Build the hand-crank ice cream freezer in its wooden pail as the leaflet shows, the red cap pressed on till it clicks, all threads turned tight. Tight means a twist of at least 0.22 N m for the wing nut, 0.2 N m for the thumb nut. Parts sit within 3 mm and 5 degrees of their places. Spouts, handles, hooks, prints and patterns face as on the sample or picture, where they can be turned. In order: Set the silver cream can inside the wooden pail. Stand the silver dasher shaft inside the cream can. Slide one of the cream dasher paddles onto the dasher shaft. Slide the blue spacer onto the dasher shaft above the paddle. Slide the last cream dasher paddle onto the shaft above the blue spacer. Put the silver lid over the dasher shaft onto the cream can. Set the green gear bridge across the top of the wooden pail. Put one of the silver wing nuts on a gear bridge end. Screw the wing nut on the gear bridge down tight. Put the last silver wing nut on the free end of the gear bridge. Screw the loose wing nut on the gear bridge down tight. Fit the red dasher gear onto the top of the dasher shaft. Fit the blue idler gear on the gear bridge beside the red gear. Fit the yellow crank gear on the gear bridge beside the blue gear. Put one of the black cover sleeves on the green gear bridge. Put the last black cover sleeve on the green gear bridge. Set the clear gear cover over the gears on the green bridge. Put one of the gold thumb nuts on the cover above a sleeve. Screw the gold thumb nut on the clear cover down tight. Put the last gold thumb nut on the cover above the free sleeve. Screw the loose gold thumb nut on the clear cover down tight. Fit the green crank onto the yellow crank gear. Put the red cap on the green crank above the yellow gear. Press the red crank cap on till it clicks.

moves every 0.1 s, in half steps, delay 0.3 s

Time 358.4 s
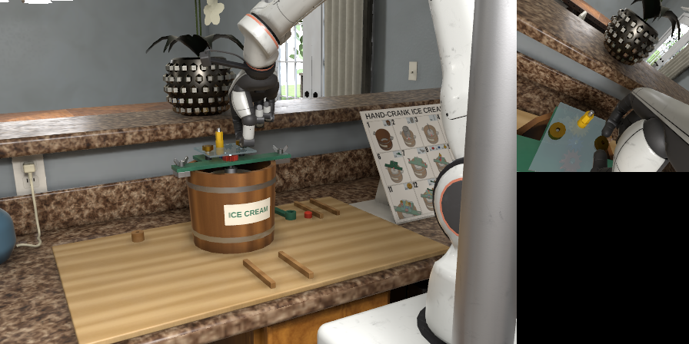C514 R492554534497600504482496598013t524542654i525590657m509562597r486558585l469557577e560461418

Rm500500503r500498504l501500502
Rm500500502r500500503l500500502
Rm500500502r500500503l500500502
R507498502500502500500l500500502
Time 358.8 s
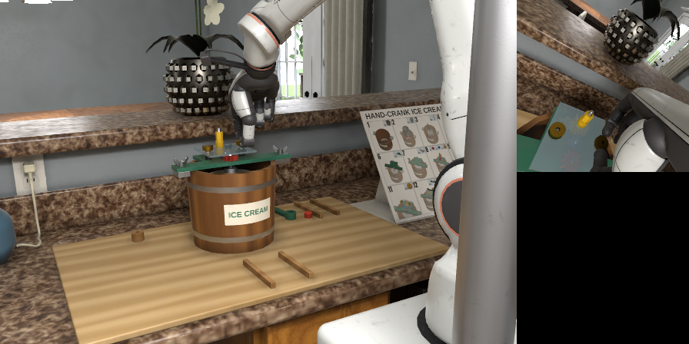C514 R492554534497600504482496598012t524543654i524591657m509561604r486556590l469556580e560461417

R517500506499506498500r500501502l501500502
R516502509500508496500r500501502l501500502
R503500507m500501501l501500502
R487500501l500499502
R479498495t501501500
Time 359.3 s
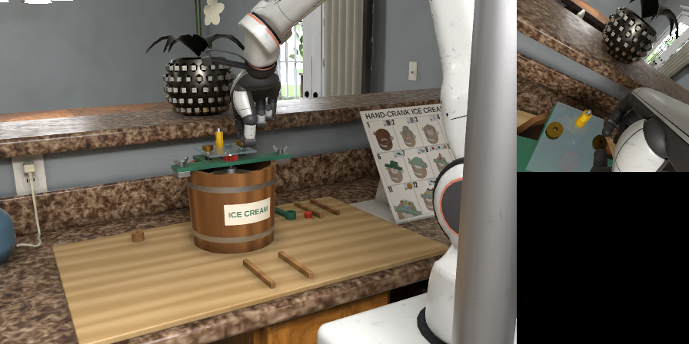C514 R494554535499600504486496599012t524542654i524591657m509561605r486557593l470556583e560461418

R473498497t502502500
R469498503l501500500
R471498513t503505499
R480498525t502506499
